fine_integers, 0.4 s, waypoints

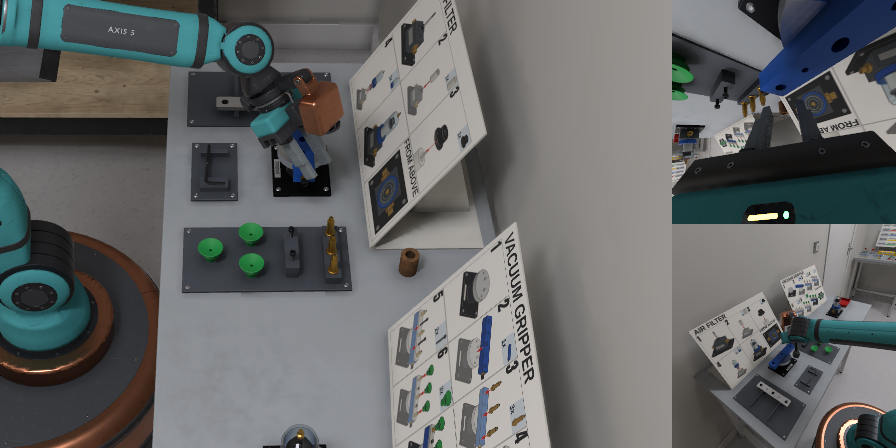R 554 -77 103, 51 -43 -74, 64 76 0, 33. Camera 343 -1339 1370, 13 66 -74, 99 -12 7
55450,-7657,10345,8340,22891,-3237,3280

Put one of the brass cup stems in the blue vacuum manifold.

55851,-13454,9321,1878,23985,-708,2980
